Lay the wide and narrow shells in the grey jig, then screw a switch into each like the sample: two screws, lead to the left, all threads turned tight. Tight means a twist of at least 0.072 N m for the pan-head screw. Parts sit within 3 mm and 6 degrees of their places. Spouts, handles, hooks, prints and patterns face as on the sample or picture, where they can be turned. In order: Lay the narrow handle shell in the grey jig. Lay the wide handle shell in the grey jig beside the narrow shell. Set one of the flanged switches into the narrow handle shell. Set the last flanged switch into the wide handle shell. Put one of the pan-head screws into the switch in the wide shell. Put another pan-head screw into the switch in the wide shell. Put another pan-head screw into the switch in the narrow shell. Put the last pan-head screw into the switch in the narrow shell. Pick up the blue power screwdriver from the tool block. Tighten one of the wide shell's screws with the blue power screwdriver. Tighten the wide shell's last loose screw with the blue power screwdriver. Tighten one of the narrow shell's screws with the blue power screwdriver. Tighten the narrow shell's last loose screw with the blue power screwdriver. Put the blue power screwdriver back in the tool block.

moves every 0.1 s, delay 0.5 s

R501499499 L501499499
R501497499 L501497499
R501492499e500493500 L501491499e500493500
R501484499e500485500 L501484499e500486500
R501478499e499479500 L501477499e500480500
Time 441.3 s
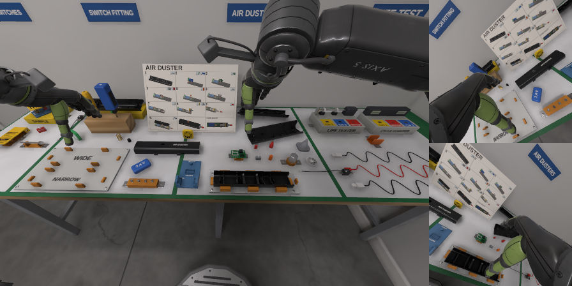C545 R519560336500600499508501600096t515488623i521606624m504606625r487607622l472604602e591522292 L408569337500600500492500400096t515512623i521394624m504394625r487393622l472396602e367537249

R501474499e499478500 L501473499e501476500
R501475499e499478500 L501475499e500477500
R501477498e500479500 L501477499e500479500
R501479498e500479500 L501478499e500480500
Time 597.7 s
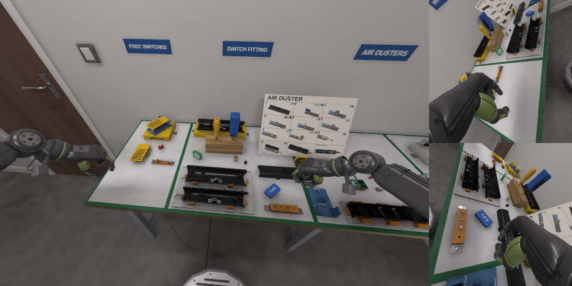C545 R584640334500600500420500560009t518531616i517565622m506544569r490541561l478540555e625579251 L396622338500600500418500442018t515476624i515430625m506457574r490460566l478461560e366561254

R500499499t499500500i500499500r500499502
R498498497501504499500t500517502i500489502
R495496493502510497500t500517501i500483501
R492496489503514495500t500513501i500485501
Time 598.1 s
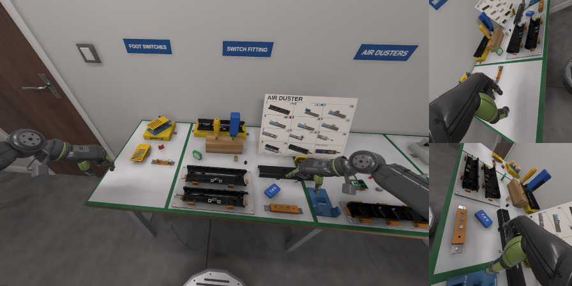C545 R584640334500600500420500560068t516491624i515604624m506544574r490541564l479539559e625579251 L396622338500600500418500442018t515476624i515430625m506457574r490460566l478461560e366561254

R490498487504516495500t500510500i500488500
R489499487504517495500t500513500i500487500
R489500487504517495500t500512500i500488500
R489499488504517494500t500510500i500488500
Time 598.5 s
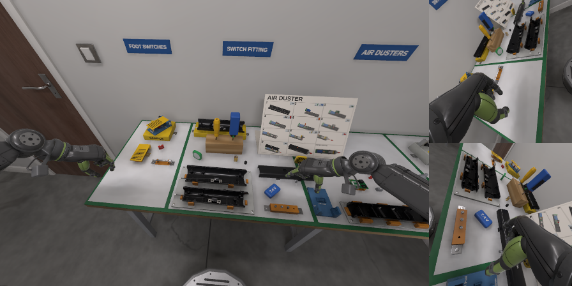C545 R584640333501600500422500562065t515493624i515601625m506544574r490540566l479539560e625578250 L396622338500600500418500442018t515476624i515430625m506457574r490460566l478461560e366561254

R490499488504518494500t500509500i500488500
R490499488504518495500t500509500i500488500
R490500488504518495500t500511500i500494500
R490500489504518494500t500505500i500495500
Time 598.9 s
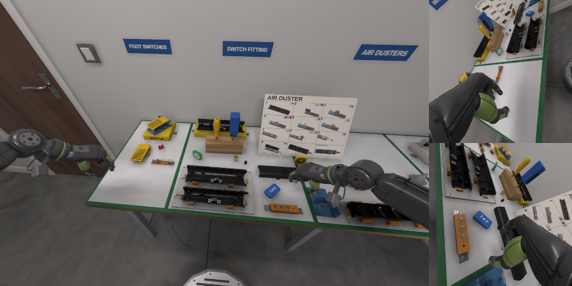C545 R580640329509599504438503579036t515511625i515582625m506544574r490540566l479539560e628575245 L396622338500600500418500442018t515476624i515430625m506457574r490460566l478461560e366561254

R490499489504517494500t500505500
R490500488504517494500t500504499i501494499m500500499r500500499l500500499
R490500488504518494500t500502500i500499500m499500500l501500500
R490503489504517494500t500501500
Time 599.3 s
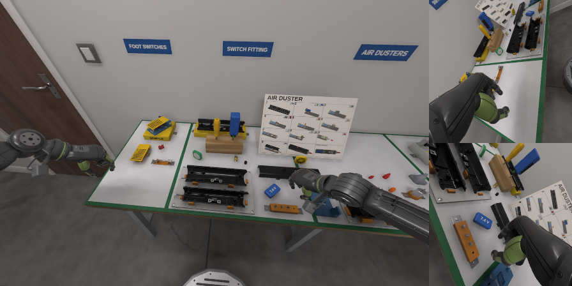C545 R576640324518598506458502591018t515522625i515568626m506544574r490540566l479539560e627578243 L396622338500600500418500442018t515476624i515430625m506457574r490460566l478461560e366561254

R491509489504516494500
R494514491502511496500
R498518496501505498500m501500500
R501515498
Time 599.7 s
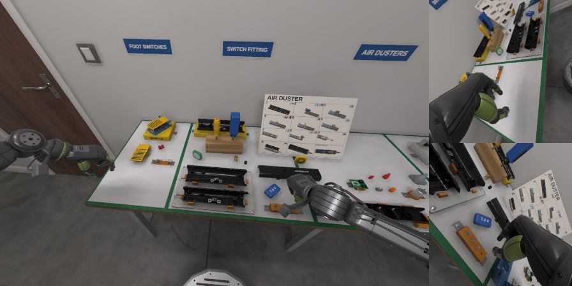C545 R572640319529595506486498599006t515531625i516560625m506544574r490540566l479539559e623588246 L396622338500600500418500442018t515476624i515430625m506457574r490460566l478461560e366561254

hold
hold
hold
R501500500
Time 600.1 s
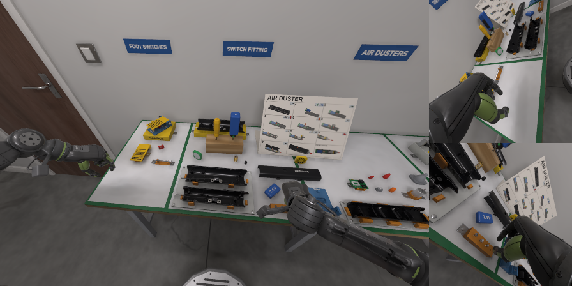C545 R568643315537593503509493599005t515532625i516561626m506544574r490540566l479539559e615600250 L396622338500600500418500442018t515476624i515430625m506457574r490460566l478461560e366561254

R502505500
R503510499
R502511499e501499499
R501509499
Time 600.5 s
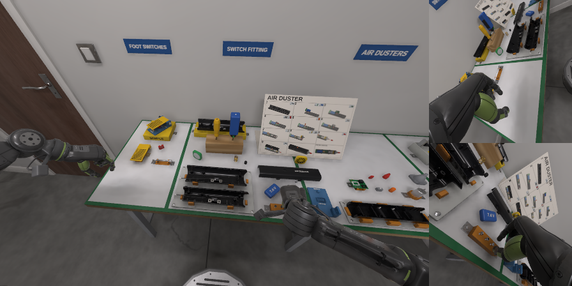C545 R568647315538592503510493599005t515532625i516561626m507544574r490540566l479539559e613601249 L396622338500600500418500442018t515476624i515430625m506457574r490460566l478461560e366561254

R501504499
hold
hold
hold
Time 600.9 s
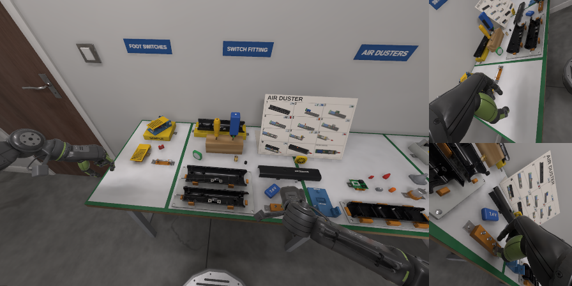C545 R568649315538592503509493599005t515532625i516561626m507544574r490540566l479539559e613602248 L396622338500600500418500442018t515476624i515430625m506457574r490460566l478461560e366561254

Rt500503499i500497499
Rt501505499i501495499m500500498r500500498l500500498
R502500498m500500497r500500497
Rm500500497l500500498
Rm500500497r499501498l500500498
Rl500501498
Rm500500498r500501499
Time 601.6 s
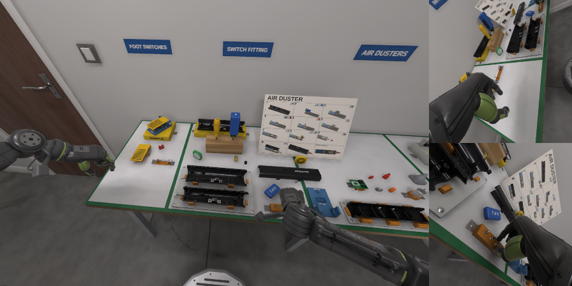C545 R568652315538592503509493599002t514534624i516559625m507544574r490540566l479539559e613601249 L396622338500600500418500442018t515476624i515430625m506457574r490460566l478461560e366561254

hold
hold
hold
hold
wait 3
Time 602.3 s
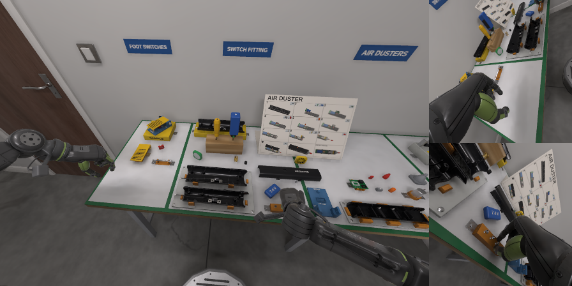C545 R569652315538592503509493599002t515535624i516559626m507544569r490541562l479540556e614601248 L396622338500600500418500442018t515476624i515430625m506457574r490460566l478461560e366561254

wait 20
R501496499
R501492499
R501487500t500503499i500496499r500500499
R500483500
R496478501
R489474505499500501500
R475481512497500501500
R461492519496500500500
R454498523496500500500e455519542
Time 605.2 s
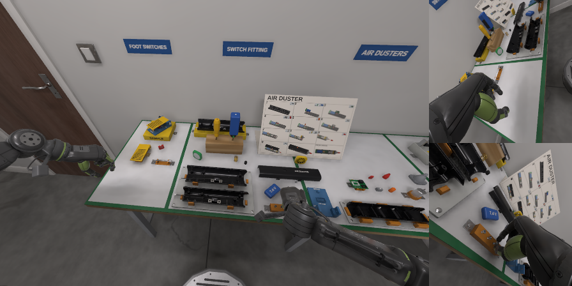C545 R569649315538592503509493599000t515536624i516557625m507544569r490541561l479540556e614601249 L396622338500600500418500442018t515476624i515430625m506457574r490460566l478461560e366561254

R452499524496500500500e453514541
R452499524496500501500e452510537
R452499523496500501500e452505533
R453499523497500501500e451501530
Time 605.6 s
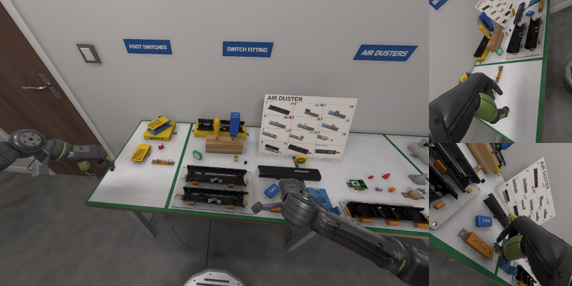C545 R563640318537593501509495599000t515536624i516557625m507544569r490541561l479540555e610602256 L396622338500600500418500442018t515476624i515430625m506457574r490460566l478461560e366561254

R453499523497500501500e451497527
R453499523496500501500
R454499523496500501500
R459500521497500501500
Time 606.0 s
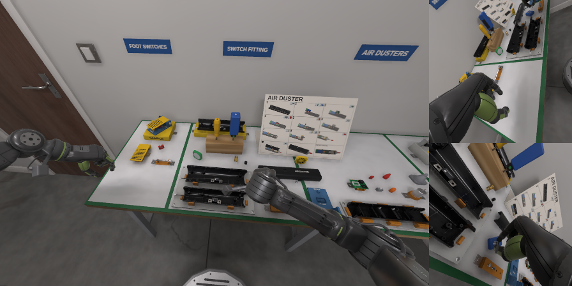C545 R542640328537593495510502600000t515536624i516557625m507544569r490541561l479540555e590609273 L396622338500600500418500442018t515476624i515430625m506457574r490460566l478461560e366561254

R465501517498499501500
R478507511499499501500
R491513504
R500509500
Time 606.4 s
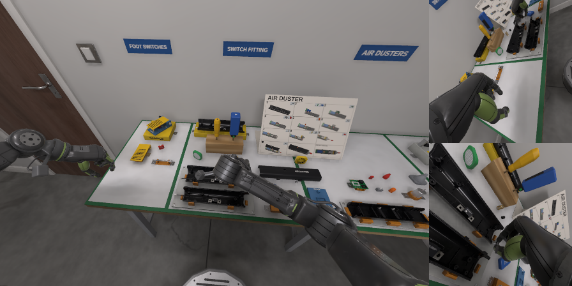C545 R521640339537592489510508599000t515536624i516557625m507544569r490541561l479540555e568608285 L397622338500600500418500442018t515476624i515430625m506457574r490460566l478461560e366561254

hold
R501499499500500500500
hold
hold
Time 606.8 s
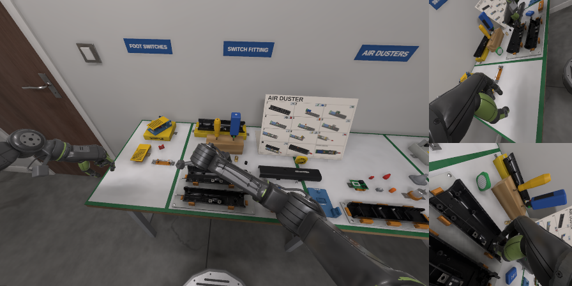C545 R506641346537592485509512599000t515536624i516557625m507544569r490541561l479540555e553605290 L397623338500600500418500442018t515476624i515430625m506457574r490460566l478461560e367560253

R501499499
hold
R502499499
hold
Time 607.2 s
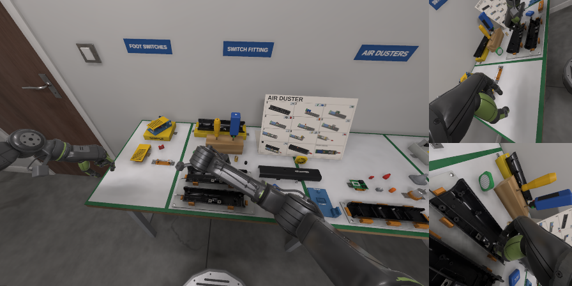C545 R506644347536592485509512599000t515536624i516557625m507544569r490541561l479540555e552605290 L397622338500600500418500442018t515476624i515430625m506457574r490460566l478461560e367560254

hold
hold
R500502496
R499504493
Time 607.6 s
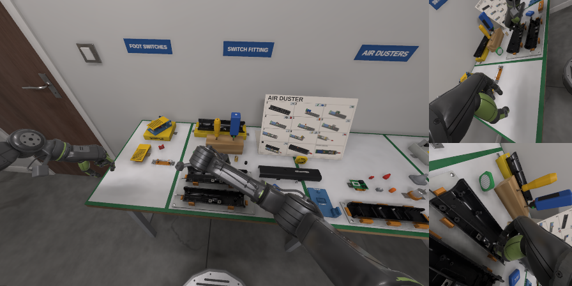C545 R506644347536592485509512599000t515536624i516557625m507544569r490541561l479540555e552605290 L397622338500600500418500442018t515476624i515430625m506457574r490460566l478461560e367561253

R500505494
R501505498
R501503499
hold
hold
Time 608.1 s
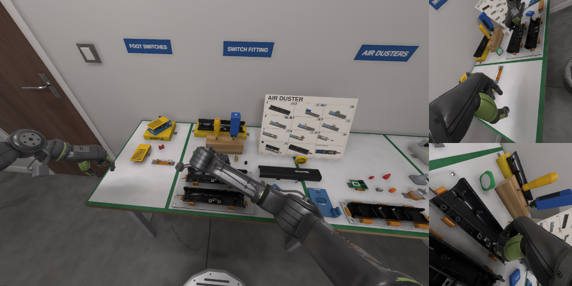C545 R505645346536592485509512599000t515536624i516557625m507544569r490541561l479540555e552605289 L397622338500600500418500442018t515476624i515430625m506457574r490460566l478461560e367561253

hold
R500499500
hold
R501500500
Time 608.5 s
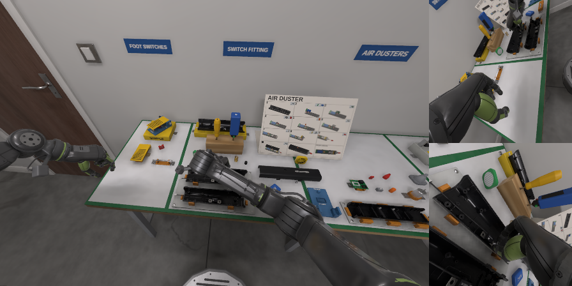C545 R505647345536592485509512599000t515536624i516557625m507544569r490541561l479540555e552607288 L397622338500600500418500442018t515476624i515430625m506457574r490460566l478461560e367561254

R501502499
R501502499
R501501499
R501501499e501497504
R500501499e502494506
Re501494505
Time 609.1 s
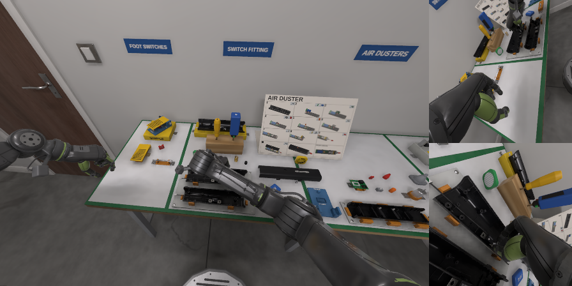C545 R505647345536592485509512599000t515536624i516557625m507544569r490541561l479540555e552607289 L397622338500600500418500442018t515476624i515430625m506457574r490460566l478461560e367561254

hold
R501500498
R502500498
hold
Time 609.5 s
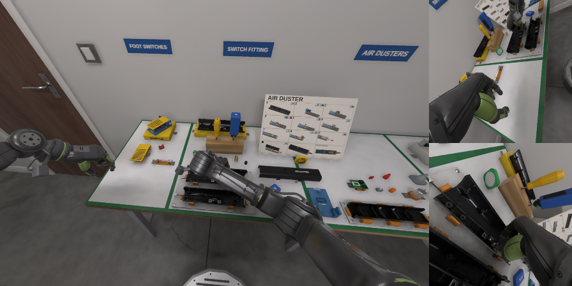C545 R505648345536592485509512599000t515536624i516557625m507544569r490541561l479540555e552606289 L397622338500600500418500442018t515476624i515430625m506457574r490460566l478461560e367560254

hold
R501500500
hold
hold
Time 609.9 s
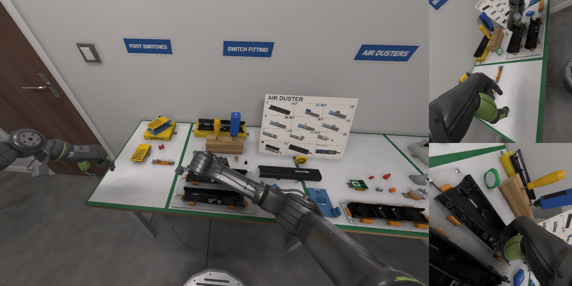C545 R505648345536592485509512599000t515536624i516557625m507544569r490541561l479540555e553605290 L397622338500600500418500442018t515476624i515430625m506457574r490460566l478461560e367560253

R500499499
hold
hold
hold
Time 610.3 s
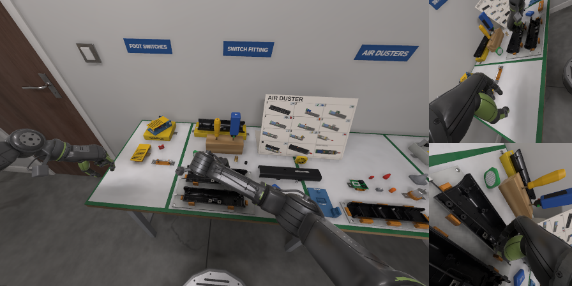C545 R505649345536592485509512599000t515536624i516557625m507544569r490541561l479540555e553605290 L397622338500600500418500442018t515476624i515430625m506457574r490460566l478461560e367560254

Rt499501500i500499500
Rt501500500i500499500
Rt500498500i500502500
Rt500496500i499504500
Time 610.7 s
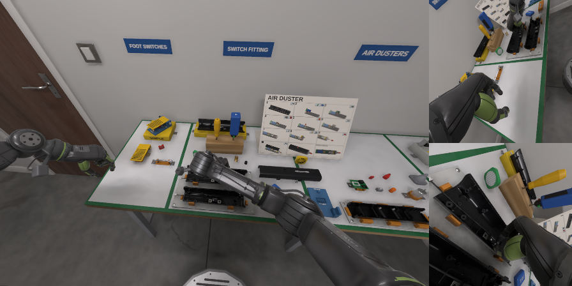C545 R505649345536592485509512599000t515536624i516557625m507544569r490541561l479540555e553605290 L397622338500600500418500442018t515476624i515430625m506457574r490460566l478461560e367560254

Ri500503500
Ri500502500
hold
hold
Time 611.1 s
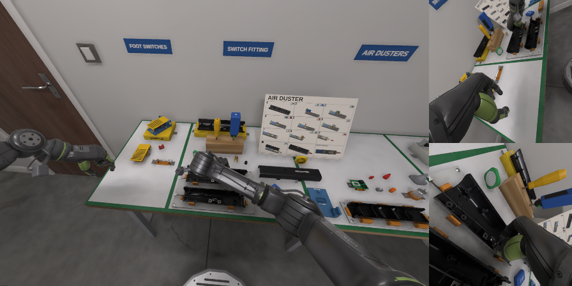C545 R505649345536592485509512599000t515536624i516558626m507544569r490541561l479540555e553605290 L397622338500600500418500442018t515476624i515430625m506457574r490460566l478461560e367560253

Rt501497501
hold
R501498498t501496501
R501496498
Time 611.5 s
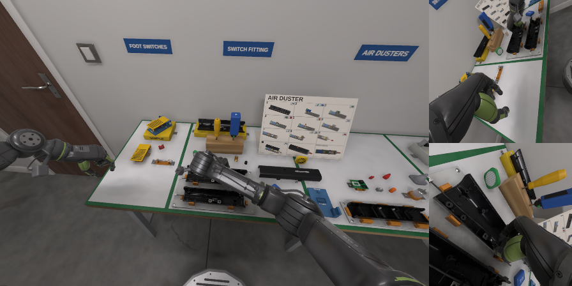C545 R505649345536592485509512599003t515534624i516561625m507544569r490541561l479540555e553605290 L397622338500600500418500442018t515476624i515430625m506457574r490460566l478461560e367560253

R501496499
Rt499500500i499501500m500500502r500500502l500500502
R501498499i499502500m500499503l500499503
Rm500499503
Ri500501500m499500502r500500502
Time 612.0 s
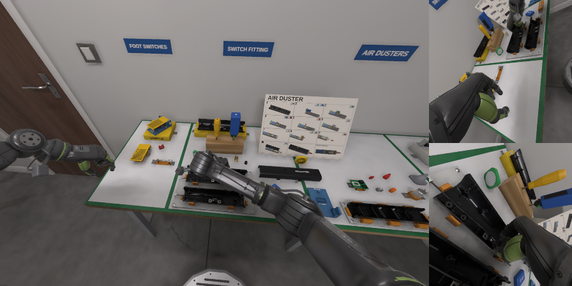C545 R505649345536592485509512599003t515534624i516561625m507544569r490541561l479540555e553605290 L397622338500600500418500442018t515476624i515430625m506457574r490460566l478461560e367560253

R501493499t500504499i500496499m499501502r500499503l500500501
R501483499t501508498i501492498m500501499r499500500l500500499
R506479496501500500500t500502500i500498500m500500501r500500501l500500501e507493506
R515482491502500500500t500497501i500503501m500500502r500500501
R526489486502500500500m500500502
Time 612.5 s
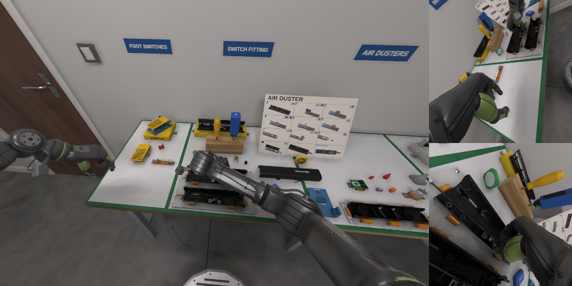C545 R505648345536592485509512599007t515531624i515562625m507543572r490541563l479539558e553605290 L397622338500600500418500442018t515476624i515430625m506457574r490460566l478461560e367560253

R537495481503500500500
R543498477504501500500
R545499476504501499500
R545499476504500499500
